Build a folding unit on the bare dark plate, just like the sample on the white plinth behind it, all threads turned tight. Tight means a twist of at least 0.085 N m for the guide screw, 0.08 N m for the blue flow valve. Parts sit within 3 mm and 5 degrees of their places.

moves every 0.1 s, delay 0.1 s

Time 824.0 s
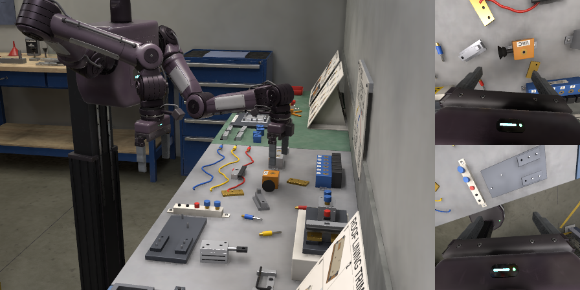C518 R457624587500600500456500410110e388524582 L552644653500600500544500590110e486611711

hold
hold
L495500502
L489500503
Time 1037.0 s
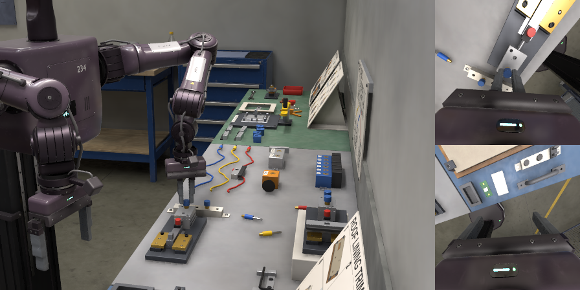C518 R428624466500600500456500410110e360524461 L478655592500600500400500497018e488554658

L499499501500550500500e502493495
L499499501500550500500
L500500500500550500500
L500499501499550500500
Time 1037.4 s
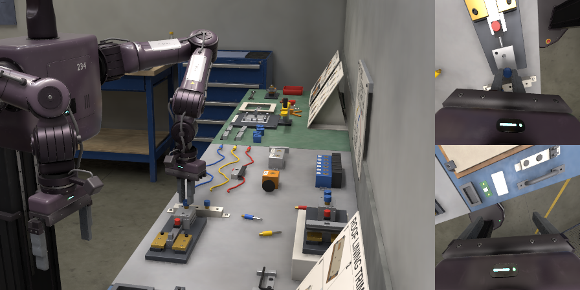C518 R428624466500600500456500410110e360524461 L478655592500600500425500566018e489551656

L500499501499551500500e500492497
L499499501500551500500
L499499500500539500510
L499499501500519500506
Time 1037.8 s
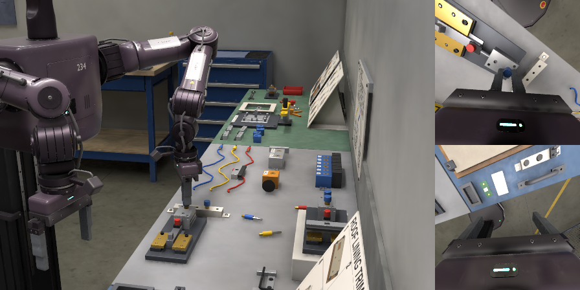C518 R428624466500600500456500410110e360524461 L478655592500600500480500598018e489549655

hold
hold
hold
hold
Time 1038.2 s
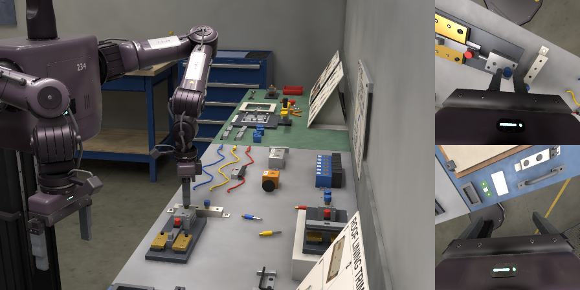C518 R428624466500600500456500410110e360524461 L478655592500600500489500599024e489549655

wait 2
L499493501
L500487502500496500507
L502485504500484500500
L504486506500473500500
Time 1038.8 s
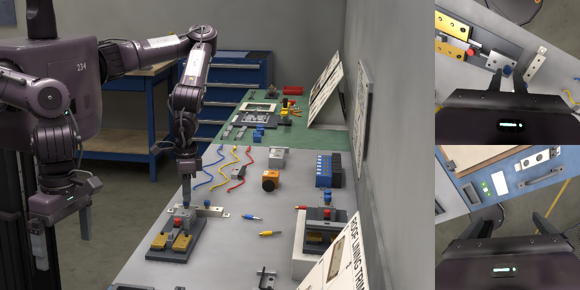C518 R428624466500600500456500410110e360524461 L478652592500600500483500599024e488548656

L506491509500465500500
L507497510500461500500e495501510
L507500511500459500500
L507500510500459499500
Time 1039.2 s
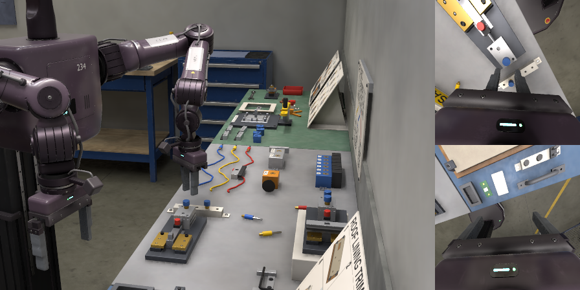C518 R428624466500600500456500410110e360524461 L481649596500600500435500576031e486548662

L506499509500460500500
L506499509500460500500
L506500510500460500500e495502508
L506500510500460500500
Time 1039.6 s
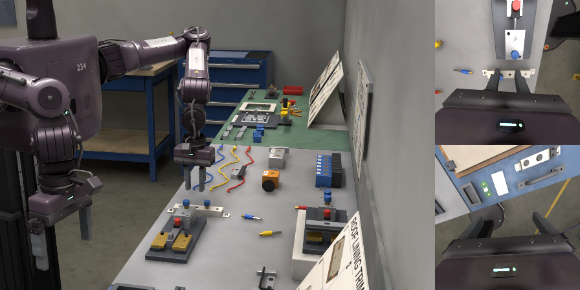C518 R428624466500600500456500410110e360524461 L485649600500600500401500516031e482550668

L507499510500459500500
L507499509500459500500
L506500509500460500500
L506500510501460500500e497501505
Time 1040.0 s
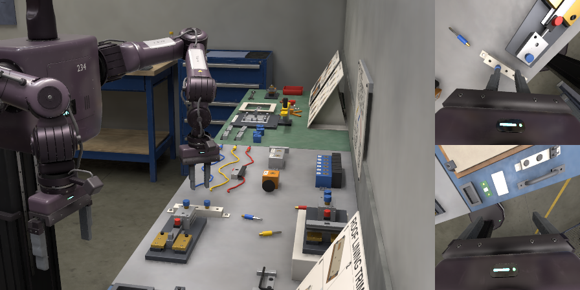C518 R428624466500600500456500410110e360524461 L488649604500600500410500455031e480552672

L507499510501459500500e497500504
L507500509500460499500e496503505
L506503509500462499500e496504506
L505507509500465500500e498503503
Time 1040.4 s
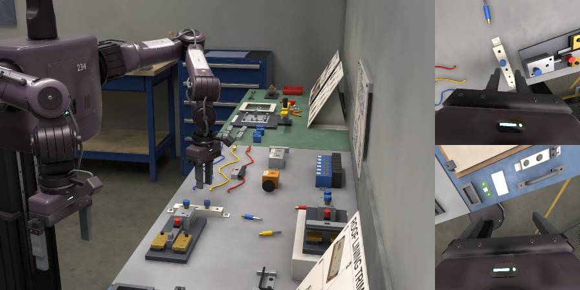C518 R428624466500600500456500410110e360524461 L492649608500600500452500412031e478553675

L503516507500473500500
L502523504500483500500
L501521502500492500500
L500513501
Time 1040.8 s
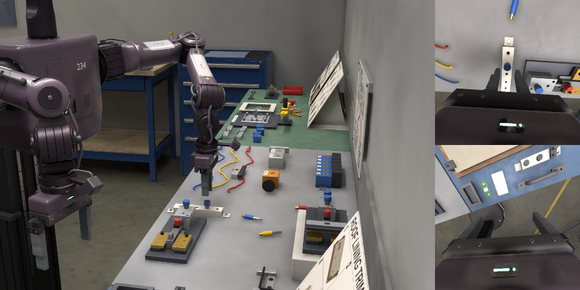C518 R428624466500600500456500410110e360523461 L493657610499600500479500402031e478555675

L499505501
L498501501
hold
hold
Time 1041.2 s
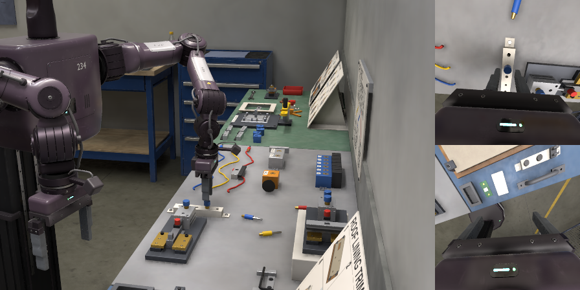C518 R428624466500600500456500410110e360523461 L493659610500600500479500402031e478556674

L500499500
hold
hold
hold
hold
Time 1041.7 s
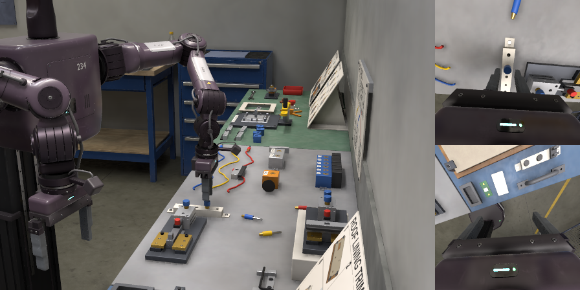C518 R428624466500600500456500410110e360523461 L493659610500600500479500402031e478556674

L499502500
L499505500
L499508501
L499510501
L499508500
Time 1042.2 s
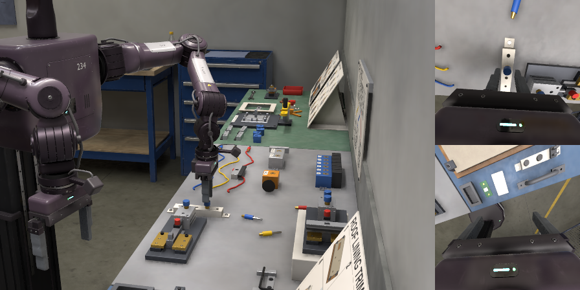C518 R428624466500600500456500410110e360523461 L493662610500600500479500402031e479557673

L499505500
hold
hold
L499499501500499500468
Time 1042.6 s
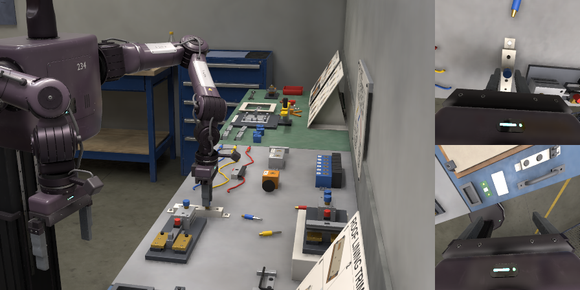C518 R428624466500600500456500410110e360523461 L493664610500600500479500402031e480558673

hold
hold
hold
hold
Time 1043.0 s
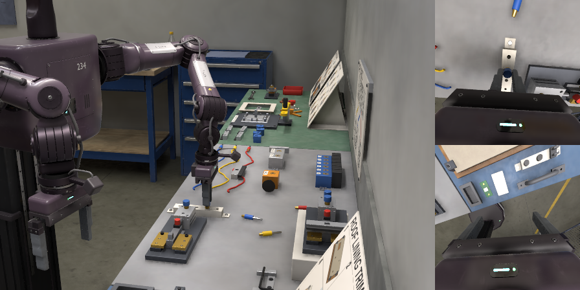C518 R428624466500600500456500410110e360523461 L493664610500600500480500402018e480558673

hold
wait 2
L499494500
L499487500
L499477501
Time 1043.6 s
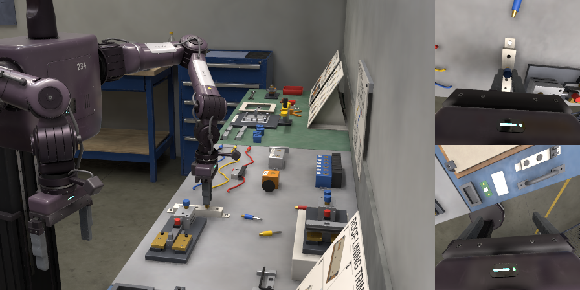C518 R428624466500600500456500410110e360523461 L493661610500600500480500402018e479557674

L499468500500499500500
L497461497500491500500
L494460493500482500500e499488499
L492473489500472500500e504489494
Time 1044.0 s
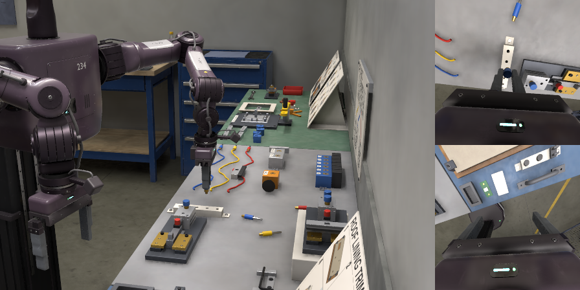C518 R428624466500600500456500410110e360524461 L492646608500600499494499400018e476553677

L491489487501464500500
L490497485500460500500
L490500485500460500500
L490500485500460500500
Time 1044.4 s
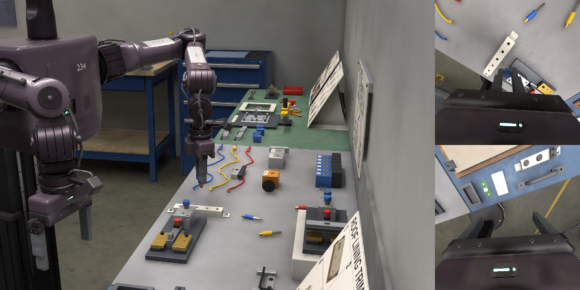C518 R428624466500600500456500410110e360524461 L488643603501600500543500410018e479552673

L489500485500460501500e511498484
L489499485499460500500e509497485
L489499485500459500500e510492483
L490499485500459500500e510492482
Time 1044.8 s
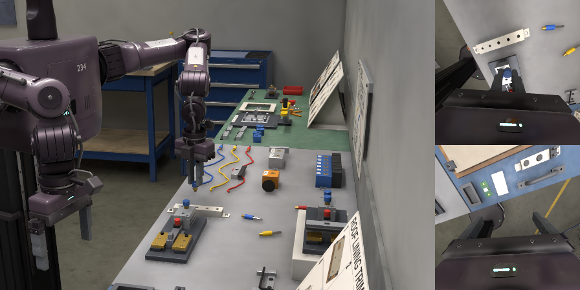C518 R428624466500600500456500410110e360524461 L484643596500600500587500451018e483551667

L491499485500460500500e509495481
L490500486500460500500
L489500486500460500500e509497482
L489502487500461500500e508494480
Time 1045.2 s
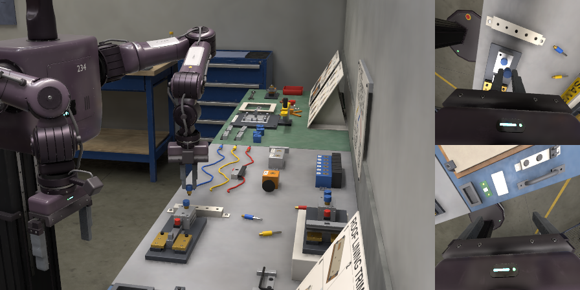C518 R428624466500600500456500410110e360524461 L479643588500600500599500517018e488549656

L491505487499463500500e506498480
L493514490499472500500
L495520494499482500500
L497519498500491500500
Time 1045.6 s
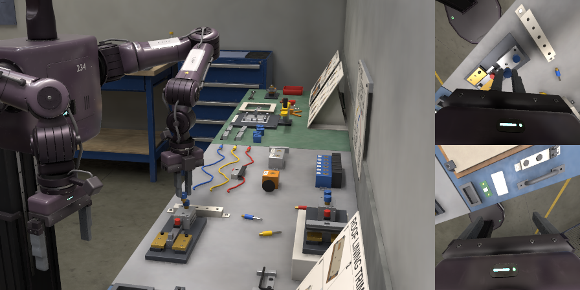C518 R428624466500600500456500410110e360524461 L476649583500600500583500556018e491551650

L499513501500496500500
L499506501
hold
hold
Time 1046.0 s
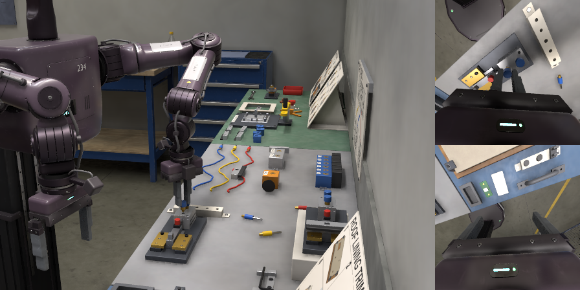C518 R428624466500600500456500410110e360524461 L476652583500600500581500559018e491553649

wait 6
L500500502
hold
L500502502
L500503501
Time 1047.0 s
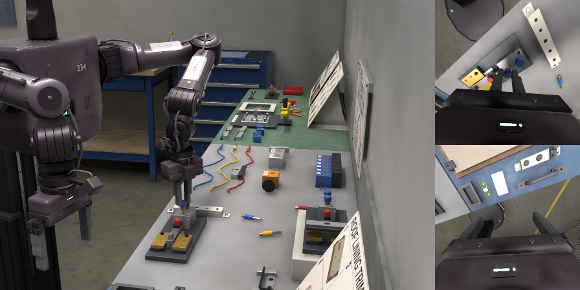C518 R428624466500600500456500410110e360524461 L476652584500600500581500559018e491553649

L499504501
L499505501
L499504501
L500502501
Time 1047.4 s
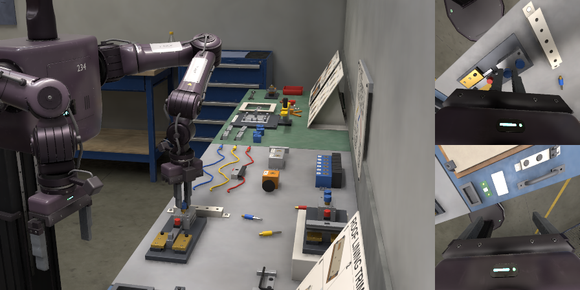C518 R428624466500600500456500410110e360524461 L476655584500600500581500559018e492554649

hold
L500501501
hold
hold
L500501501500508500500
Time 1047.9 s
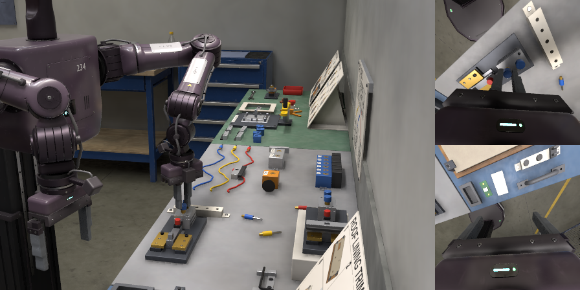C518 R428624466500600500456500410110e360524461 L476655584500600500581500559018e492554649

L500502501500518500500
L500502501500533500500e501495495
L500502501500546500500
L500502501500552500500
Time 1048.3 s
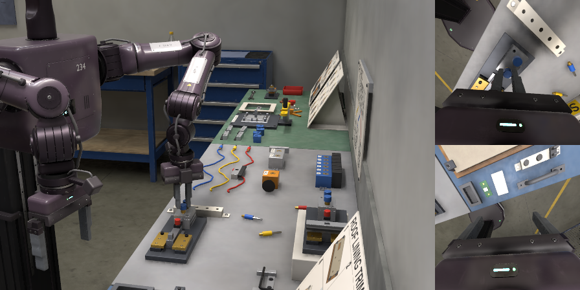C518 R428624466500600500456500410110e360524461 L476655584500600500597500526018e492553648

L500502501500553500500e501492494
L500502501500553500500
L500501501500553500500
L500501501500553500500
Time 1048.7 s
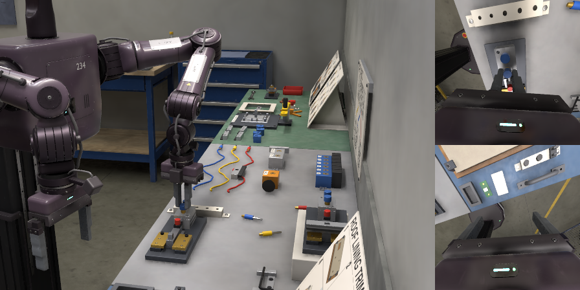C518 R428624466500600500456500410110e360523461 L476655584500600500581500441018e492549646

L499501501500553500500e500501497
L499501501500553500500
L499501501500553500500
L499501501500553500500e501502499
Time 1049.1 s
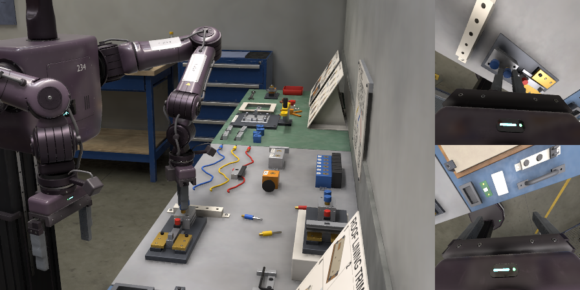C518 R428624466500600500456500410110e360524461 L476655584500600500514500401018e492548646

L499501501500554500500
L500501501500554500500
L499501501500553500500
L499501501500553500500e500505500
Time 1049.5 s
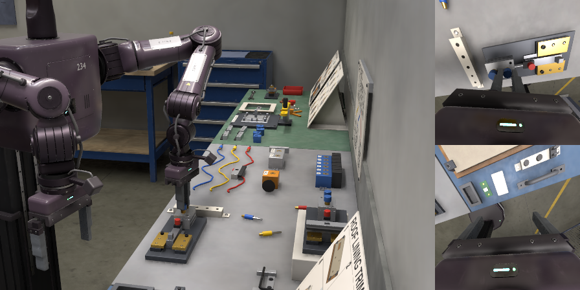C518 R428624466500600500456500410110e360524461 L476655584500600500438500421018e492547645

L500501501500554500500
L500501501500553500500
L500501501500553500500e501502499
L500501501500553500500
